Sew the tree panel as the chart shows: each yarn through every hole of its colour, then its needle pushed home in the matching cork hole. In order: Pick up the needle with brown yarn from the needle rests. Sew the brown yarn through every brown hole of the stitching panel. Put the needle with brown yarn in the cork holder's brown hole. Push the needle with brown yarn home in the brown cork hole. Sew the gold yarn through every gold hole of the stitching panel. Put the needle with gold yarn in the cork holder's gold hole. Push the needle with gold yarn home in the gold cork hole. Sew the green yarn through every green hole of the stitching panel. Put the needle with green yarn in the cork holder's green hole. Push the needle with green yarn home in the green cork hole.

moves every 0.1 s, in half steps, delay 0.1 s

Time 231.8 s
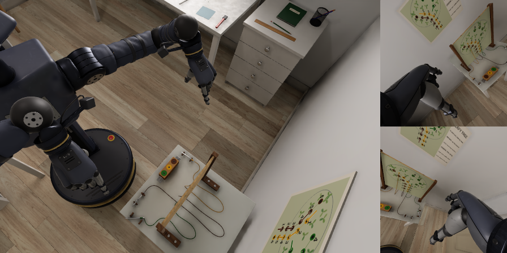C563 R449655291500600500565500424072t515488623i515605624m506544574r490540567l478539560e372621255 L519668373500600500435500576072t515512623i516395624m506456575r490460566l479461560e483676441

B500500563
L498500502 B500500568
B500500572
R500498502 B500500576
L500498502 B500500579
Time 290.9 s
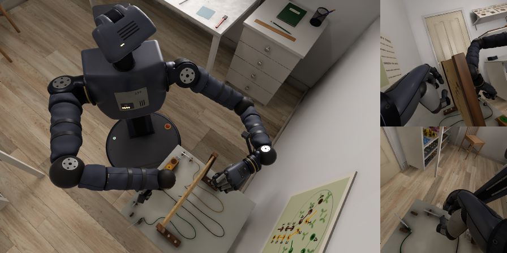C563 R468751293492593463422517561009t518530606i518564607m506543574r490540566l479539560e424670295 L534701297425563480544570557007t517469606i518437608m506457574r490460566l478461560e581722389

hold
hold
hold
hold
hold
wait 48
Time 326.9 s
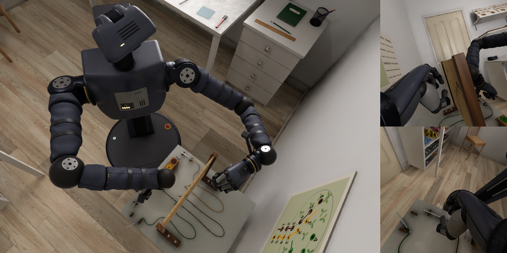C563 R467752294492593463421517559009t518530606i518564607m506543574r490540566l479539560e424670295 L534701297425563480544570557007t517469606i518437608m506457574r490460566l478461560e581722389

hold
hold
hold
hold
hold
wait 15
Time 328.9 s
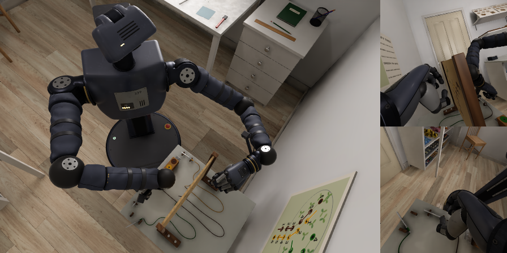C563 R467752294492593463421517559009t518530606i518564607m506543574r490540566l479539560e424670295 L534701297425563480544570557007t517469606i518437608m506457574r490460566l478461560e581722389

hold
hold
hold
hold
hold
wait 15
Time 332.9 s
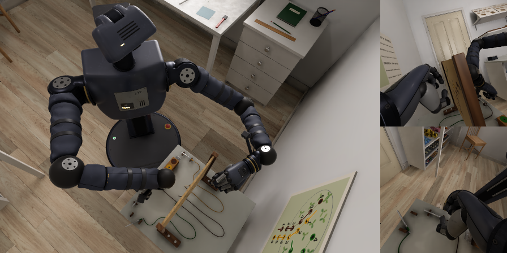C563 R467752294492593463421517559009t518530606i518564607m506543574r490540566l479539560e424670295 L534701297425563480544570557007t517469606i518437608m506457574r490460566l478461560e581722389

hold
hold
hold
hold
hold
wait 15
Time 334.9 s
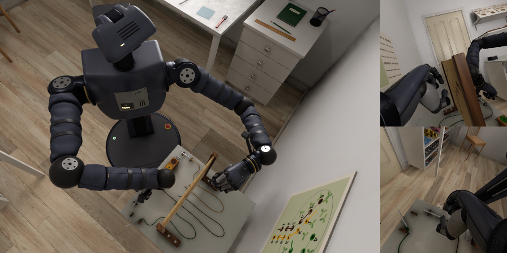C563 R467752294492593463421517559009t518530606i518564607m506543574r490540566l479539560e424670295 L534701297425563480544570557007t517469606i518437608m506457574r490460566l478461560e581722389

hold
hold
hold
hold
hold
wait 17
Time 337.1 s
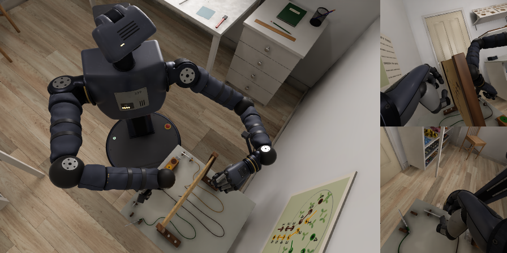C563 R467752294492593463421517559009t518530606i518564607m506543574r490540566l479539560e424670295 L534701297425563480544570557007t517469606i518437608m506457574r490460566l478461560e581722389

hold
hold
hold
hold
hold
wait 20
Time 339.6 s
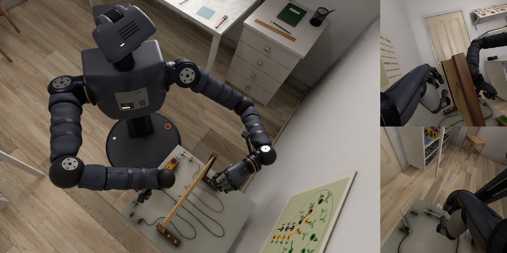C563 R467752294492593463421517559009t518530606i518564607m506543574r490540566l479539560e424670295 L534701297425563480544570557007t517469606i518437608m506457574r490460566l478461560e581722389

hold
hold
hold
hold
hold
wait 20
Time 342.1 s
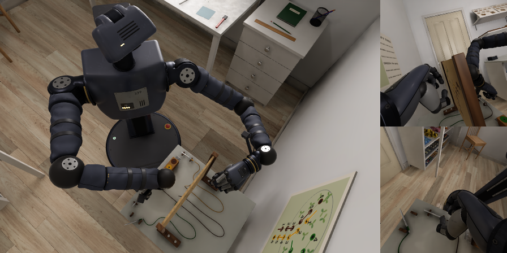C563 R467752294492593463421517559009t518530606i518564607m506543574r490540566l479539560e424670295 L534701297425563480544570557007t517469606i518437608m506457574r490460566l478461560e581722389

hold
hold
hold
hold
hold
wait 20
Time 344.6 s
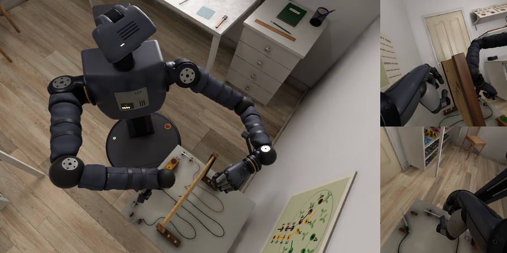C563 R467752294492593463421517559009t518530606i518564607m506543574r490540566l479539560e424670295 L534701297425563480544570557007t517469606i518437608m506457574r490460566l478461560e581722389

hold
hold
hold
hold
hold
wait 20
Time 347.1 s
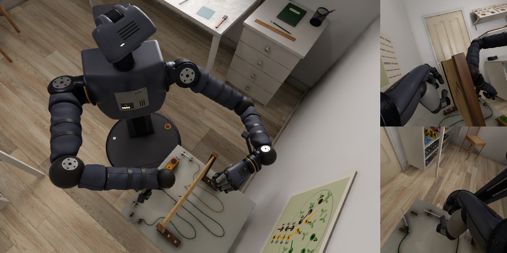C563 R467752294492593463421517559009t518530606i518564607m506543574r490540566l479539560e424670295 L534701297425563480544570557007t517469606i518437608m506457574r490460566l478461560e581722389

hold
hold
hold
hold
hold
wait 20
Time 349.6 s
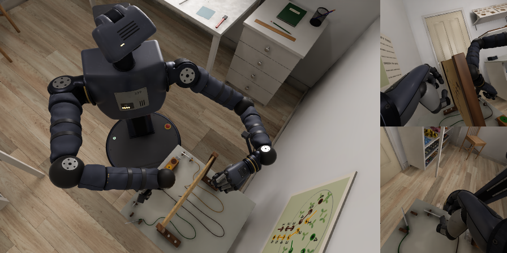C563 R467752294492593463421517559009t518530606i518564607m506543574r490540566l479539560e424670295 L534701297425563480544570557007t517469606i518437608m506457574r490460566l478461560e581722389

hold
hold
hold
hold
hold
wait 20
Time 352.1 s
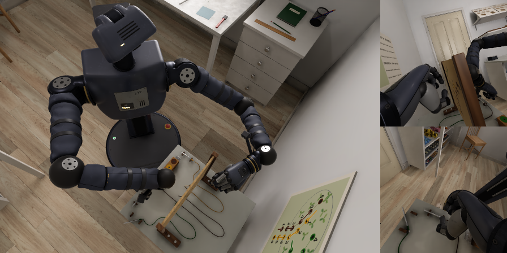C563 R467752294492593463421517559009t518530606i518564607m506543574r490540566l479539560e424670295 L534701297425563480544570557007t517469606i518437608m506457574r490460566l478461560e581722389

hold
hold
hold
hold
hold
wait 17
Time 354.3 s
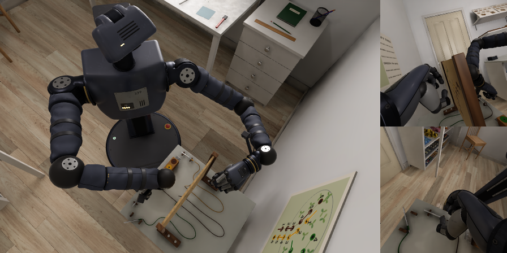C563 R467752294492593463421517559009t518530606i518564607m506543574r490540566l479539560e424670295 L534701297425563480544570557007t517469606i518437608m506457574r490460566l478461560e581722389

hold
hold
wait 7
R496510492
R493522484
R491530484500502500500
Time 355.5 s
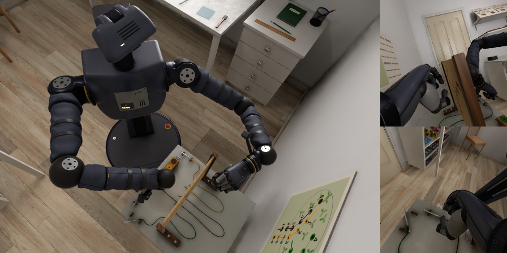C563 R467752293492593463421517559009t518530606i518564607m506543574r490540566l479539560e424670295 L534701297425563480544570557007t517469606i518437608m506457574r490460566l478461560e581722389

R493528488
R496526492
R498522494
R500520496
R500514498
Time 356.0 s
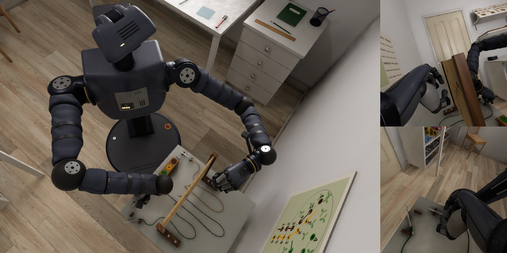C563 R466759290492593463422517560009t518530606i518564607m506543574r490540566l479539560e423675294 L534701297425563480544570557007t517469606i518437608m506457574r490460566l478461560e581722389

R500508500
hold
hold
hold
hold
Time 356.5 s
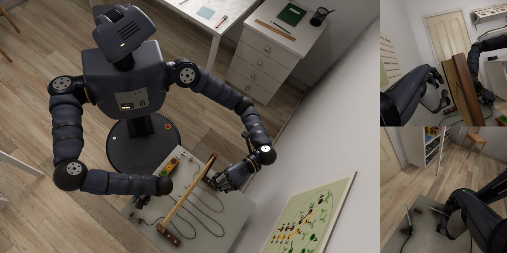C563 R466762290492593463422517560009t518530606i518564607m506543574r490540566l479539560e424676294 L534701297425563480544570557007t517469606i518437608m506457574r490460566l478461560e581722389

hold
hold
R498498498t500501500i500499500
Rt500505500i501496500
hold
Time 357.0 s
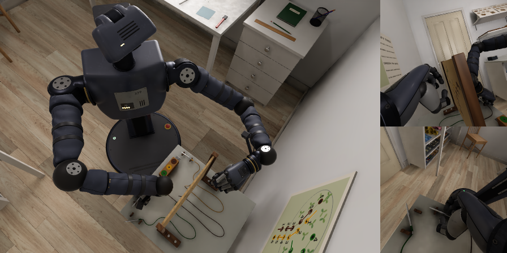C563 R465761289492593463422517560009t518530606i518564607m506543574r490540566l479539560e424676294 L534701297425563480544570557007t517469606i518437608m506457574r490460566l478461560e581722389

Ri501495500
Ri500496500
Rt500501500i500496500
Rt500501500i500495500
Rt500502500
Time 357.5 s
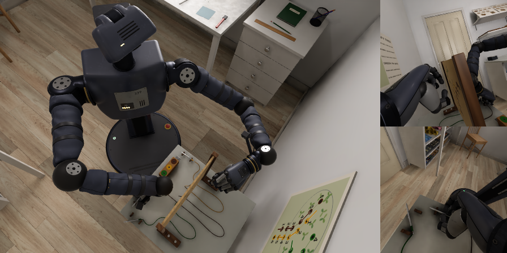C563 R465761289492593463422517560000t518535606i519557608m506543574r490540566l479539560e424676294 L534701297425563480544570557007t517469606i518437608m506457574r490460566l478461560e581722389

Rt500503500i501495500
Rt500503500i501496500
Rt500503500
Rt500499499i500499499
Rt500502498i500497498m500500498r500500498l500500499
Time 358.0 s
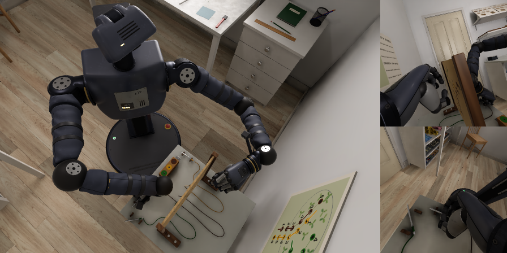C563 R465761290492593463422517560000t518538607i519553608m506543574r490540566l479539560e424676294 L534701297425563480544570557007t517469606i518437608m506457574r490460566l478461560e581722389

Ri500496498m500500497r500500497l501500497
Rt500503498m500500497
Rt500503499m500500497r500500497l501500497
Rm500500497r500500497l500500497
Rm500500497r500500497
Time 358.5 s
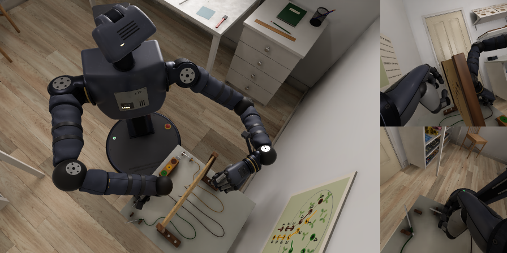C563 R465761290492593463422517560000t518538605i519552608m507544570r490540562l479539556e424676294 L534701297425563480544570557007t517469606i518437608m506457574r490460566l478461560e581722389

Ri501496498m500500497r500500497l500500498
Rm500500497r500501498l500501498
hold
Rm500501498r499501499
R500498500
R500494500m500501499r500501499l500501499
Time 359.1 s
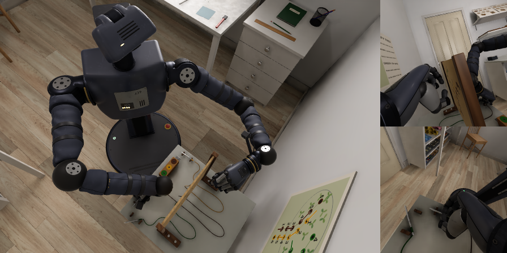C563 R465761290492593463422517560000t518538606i519552608m507544566r490541559l479540553e423676294 L534701297425563480544570557007t517469606i518437608m506457574r490460566l478461560e581722389

R500486498
R500480500
R500474500
R498472502
R498474500
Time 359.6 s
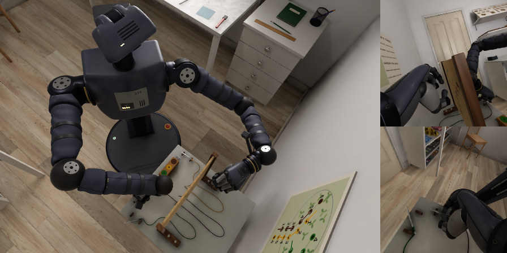C563 R465757289492592463422517560000t518538606i520551608m507545565r490542558l478541552e423674294 L534701297425563480544570557007t517469606i518437608m506457574r490460566l478461560e581722389

R500486500
Ri500497498r499501499
Rt500501499i500498498r499501500l500500501
R500500500m500499502r500500501
Rt501501500r500499502l501499502
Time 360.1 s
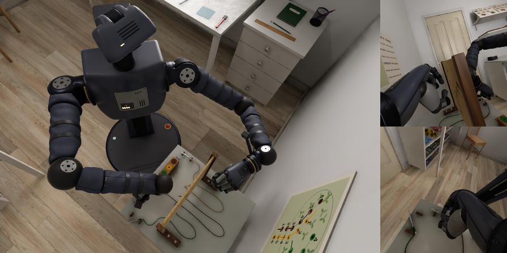C563 R465754289492593463422517560000t517538606i519551608m507545565r490542558l478541552e422672294 L534701297425563480544570557007t517469606i518437608m506457574r490460566l478461560e581722389

Rm500499502
hold
hold
hold
hold
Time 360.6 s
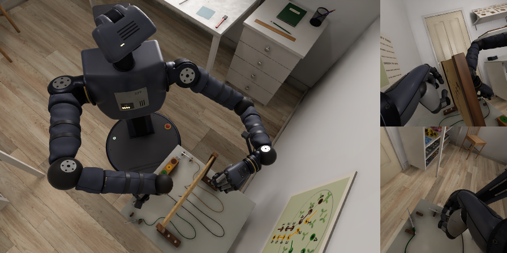C563 R465754289492593463422517560000t518537606i519552608m507544567r490541560l479540554e422672294 L534701297425563480544570557007t517469606i518437608m506457574r490460566l478461560e581722389

hold
hold
hold
hold
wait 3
R508490504503486484500 L496516498487486491500
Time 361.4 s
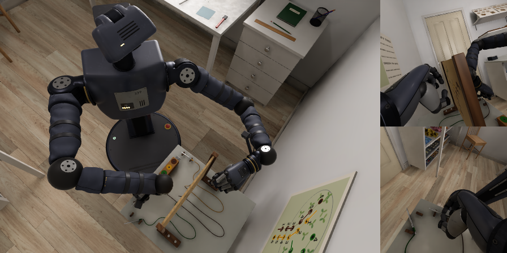C563 R465754289492593463422517560000t518537606i519552608m507544567r490541560l479540554e422672294 L534701297425563480544570557007t517469606i518437608m506457574r490460566l478461560e581722389

R517480509504472468500 L492536492477470481500
R521474511504468460500 L487560483473466479500
R523476511506468460500 L486576471473470483500
R524480509506468460500 L478580463481480489500
R524482509506468460500 L472566467490488495500
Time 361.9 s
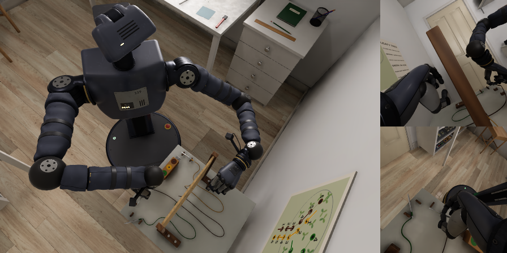C563 R471749292524592468418537543000t518537606i519552608m507544567r490541560l479540554e410668293 L533713292441566453541574553007t517469606i518437608m506457574r490460566l478461560e579728398

R527482511504468460500 L479536483
R529484511504468458500e442510499 L492512496
R531486510506468458500
R533488510506468460500
R535490510504468460500
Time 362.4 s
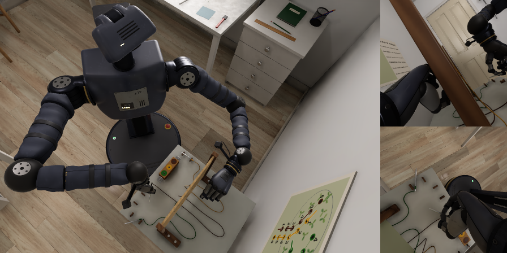C563 R480744295564575485428565522000t518537606i519552608m507544567r490541560l479540554e394670292 L529722287445565447540576551007t517469606i518437608m506457574r490460566l478461560e575733398

R539490510502468460500
R543490512502470458500
R547492514502470458500
R551494517502468460500t500502499i501497499m500500501r500500501
R555492519500468460500t500503499i501497498r500501500
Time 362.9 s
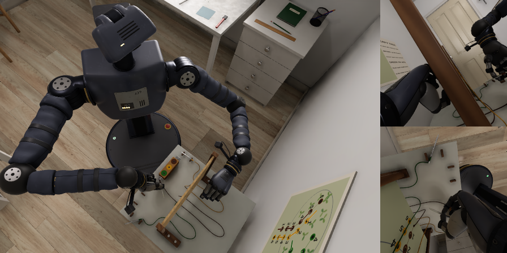C563 R492740299588546510453588506000t518537606i519552607m507544567r490541560l479540554e385681292 L529722287445565447540576552007t517469606i518437608m506457574r490460566l478461560e575733398

R557486523496474468500i501496498m500501499
R555480521495480476500t499504498r500501498l500501499
R544486500t499503499m500501498e532508496
R531498478t500502499i500497498r500500499e526504497
R515502479500500498500m500499501r500500501l500500501e514498497
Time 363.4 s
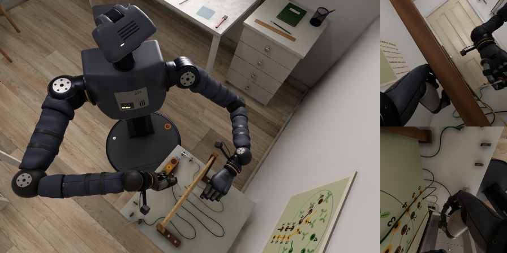C563 R507736304593524528476597497000t518537606i520551608m507545566r490542559l479541553e390690291 L529722287445565447540576552007t517469606i518437608m506457574r490460566l478461560e575733398

Re504502500 Le504500500
Rr500499501
hold
hold
hold
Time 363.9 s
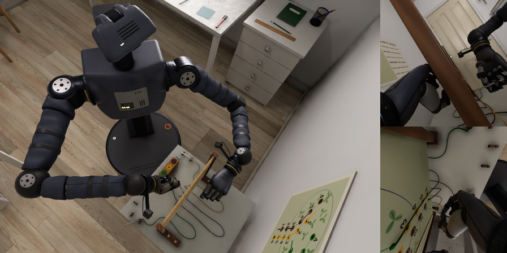C563 R509736302593523529477597497000t518537606i519551608m507544567r490541560l478541554e391690291 L529722287445565447540576552007t517469606i518437608m506457574r490460566l478461560e576733398

hold
hold
hold
hold
hold
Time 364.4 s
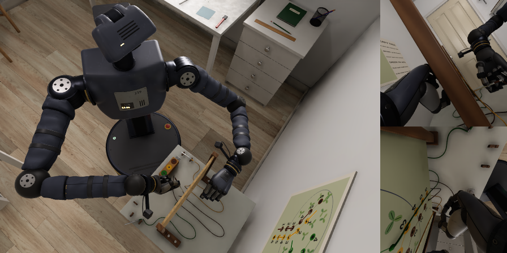C563 R509736302593523528477597497000t518537606i519551608m507544567r490541560l478541554e391690291 L529722287445565447540576552007t517469606i518437608m506457574r490460566l478461560e576733398

hold
hold
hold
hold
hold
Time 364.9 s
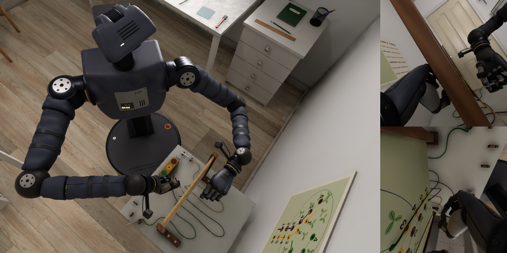C563 R509736301593523528477597497000t518537606i519551608m507544567r490541560l478541554e391690291 L529722287445565447540576552007t517469606i518437608m506457574r490460566l478461560e576733398

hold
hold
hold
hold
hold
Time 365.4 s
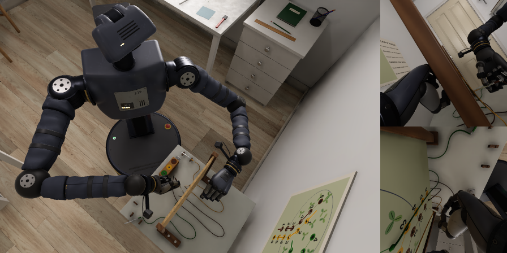C563 R509736301593523528477597497000t518537606i519551608m507544567r490541560l478541554e391690291 L529722287445565447540576552007t517469606i518437608m506457574r490460566l478461560e576733398

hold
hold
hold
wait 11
R504500496500496500500 L498508496506512504500
R505500490500492500500 L494516494514526507500
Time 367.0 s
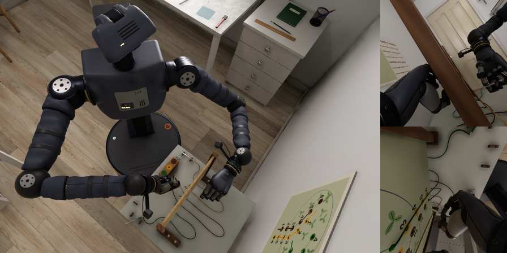C563 R509736301593523529477597497000t518537606i519551608m507544567r490541560l478541554e391690291 L529722287445565448540576552007t517469606i518437608m506457574r490460566l478461560e576733398

R507500486 L494522492517530509500
R507502488 L492522492517530509500
R509500489 L490522495517530509500
R509500485498502498500 L490524495517530509500
R507502484494510496500 L486528493517532509500
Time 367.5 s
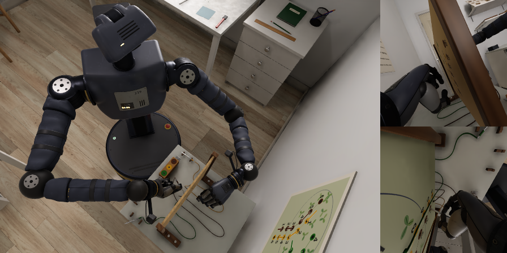C563 R511736298592523532477597496000t518537606i519551608m507544567r490541560l478541554e393691291 L526728287428565476548572550007t517469606i518437608m506457574r490460566l478461560e572734385

R505504486492518494500 L480530491515532509500
R507502486 L469532490512528507500
R511500485502504502500 L463532490510522505500
R509500489 L466528492506512504500
L472522497502504500500e492506492
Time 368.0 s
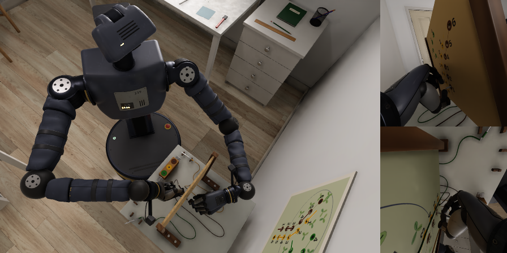C563 R513737294595522523478597495000t518537606i519551608m507544567r490541560l478541554e395691291 L519736285420561502555570546007t517469606i518437608m506457574r490460566l478461560e565735370

L482512503e500502502
hold
L500500500
hold
hold
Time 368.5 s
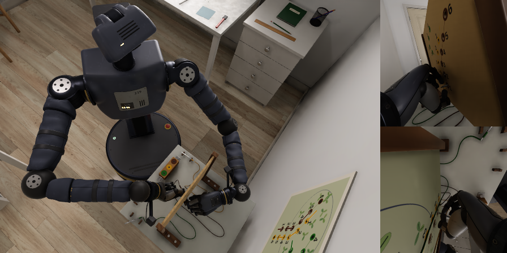C563 R514737294595523523478597495000t518537606i519551608m507544567r490541560l478541554e395691291 L516738285421561503555570546007t517469606i518437608m506457574r490460566l478461560e564736369

hold
hold
hold
hold
hold
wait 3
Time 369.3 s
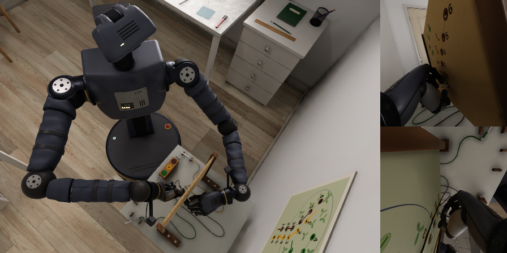C563 R514737294595523523478597495000t518537606i519551608m507544567r490541560l478541554e395691291 L516738285421561503555570546007t517469606i518437608m506457574r490460566l478461560e564736369

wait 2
L498498500t500495500i500505500
L496496502
hold
L498500500t500498500i501505500
Li501505500
Lt500499500i501505500
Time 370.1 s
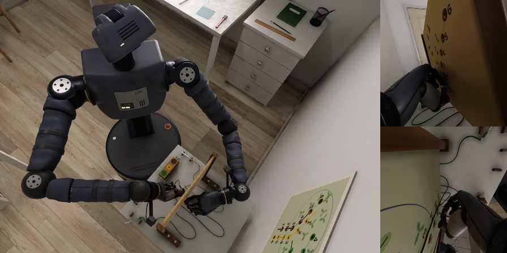C563 R514737294595523523478597495000t518537606i519551608m507544567r490541560l478541554e395691291 L515738285421561503555570546000t517464606i519443608m506457574r490460566l478461560e564736370

Lt500498500i500505500
Lt500497500
Lt500497500i500501500
Lt500499499i500502499l501500499
Lt501497497i501504497m500500497r500500497l501500498
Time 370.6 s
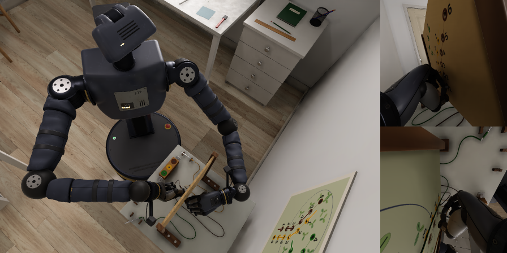C563 R514737294595523523478597495000t518537606i519551608m507544567r490541560l478541554e395691291 L515738285421561503555570546000t517462607i519447609m506457574r490460566l478461560e564736369

Ll501500497
Lt500496498i501505497m500500497r500500497
Lt500497499i501503498m500500497r500500497l500500497
Lt500498500m500500497r500500497
Lm500500497r500499498l500499498
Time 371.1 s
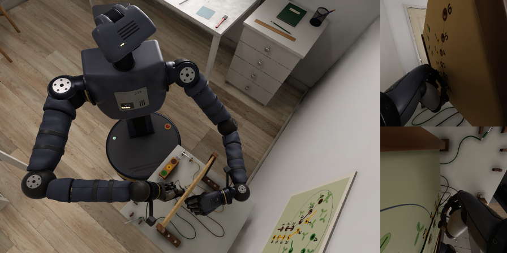C563 R514737294595523523478597495000t518537606i519551608m507544567r490541560l478541554e395691291 L515738285421561503555570546000t518462606i519448608m506456570r490460562l479461556e564736369

Lt500498499
hold
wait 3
Rm500500501
Rt500501500i501499499
Rt500499500i500501500m500500499
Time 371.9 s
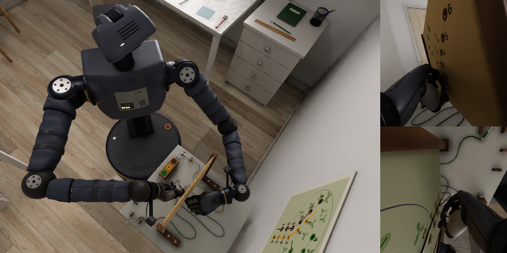C563 R514737294595523523478597495000t518537606i519551608m507543567r490541560l478541554e395691291 L515738285421561503555570546000t518462606i520448608m506456568r490459561l479460555e564736369

Rt500498500i500502500m500500499
Rt500497500i499503500
Rt500492501i498511500m500500503r500500502l500500501
Rt500494501m500500505l500500502
Rt500497500i499507500
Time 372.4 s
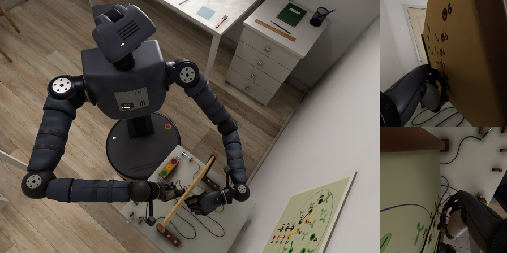C563 R514737294595523523478597495004t518532607i518559608m507543568r490541561l478541555e395691291 L515738285421561503555570546000t518462606i520448608m506456568r490459561l479460555e564736369

Rm499500504r500500502l500500502
Rr500500502
Rm500500502r500500502
Rr500500502l500500501 L504498496498498500500
L511500489498492500500
R498500500r500500502 L523500481496486498500
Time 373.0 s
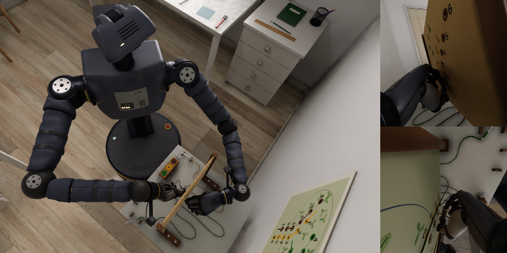C563 R514737294595523523478597495007t518531607i518563608m507543573r490541564l478541558e395691291 L516738285421561501555570546000t518462606i520448608m506456568r490459561l479460555e563736369

R494498500r500499501l501498502 L533502472496480496500
R486494499r500499501 L540500466494478494500
R476488495 L544500466494478494500
R474476495498496498500 L548498465494480496500
R482462501498494496500 L550498465496482496500
